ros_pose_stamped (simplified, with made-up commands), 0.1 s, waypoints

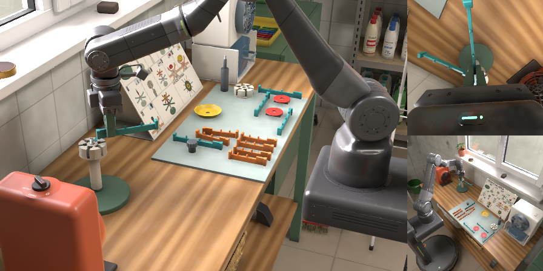R 649 184 185, 0 0 -100, -67 75 0, 5. Base. Camera 2 1255 859, 31 -82 -49, -94 -35 1
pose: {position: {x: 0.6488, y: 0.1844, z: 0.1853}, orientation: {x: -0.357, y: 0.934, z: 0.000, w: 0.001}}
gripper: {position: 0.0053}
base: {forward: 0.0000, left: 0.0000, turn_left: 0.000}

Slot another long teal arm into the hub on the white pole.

pose: {position: {x: 0.6487, y: 0.1845, z: 0.1777}, orientation: {x: -0.357, y: 0.934, z: 0.000, w: 0.000}}
gripper: {position: 0.0004}
base: {forward: -0.0006, left: -0.0007, turn_left: 0.000}
